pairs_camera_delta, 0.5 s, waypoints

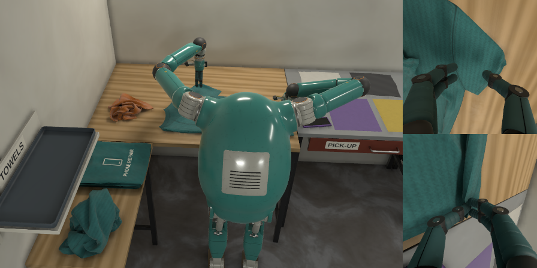R 453 -152 2154, 2 25 97, 4 -97 25, 0, tips 0 -8 145, 12 4 147, -12 5 147. L -11 -295 2248, -1 77 63, 7 -63 77, 46, tips 0 32 145, 12 -30 147, -12 -31 147. Base. Camera 2074, 0 -78 -63

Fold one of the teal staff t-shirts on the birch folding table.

R: position x=+0 y=+0 z=+0 thumb thumb_x=+0 thumb_y=+25 thumb_z=-15 index index_x=+0 index_y=-21 index_z=-11 middle middle_x=+0 middle_y=-19 middle_z=-10 | L: position x=+5 y=-23 z=+62 rotation rx=+0.0 ry=-1.2 rz=-0.8 grip=-1 thumb thumb_x=+0 thumb_y=-1 thumb_z=+0 index index_x=+0 index_y=+0 index_z=+0 middle middle_x=+0 middle_y=+0 middle_z=+0
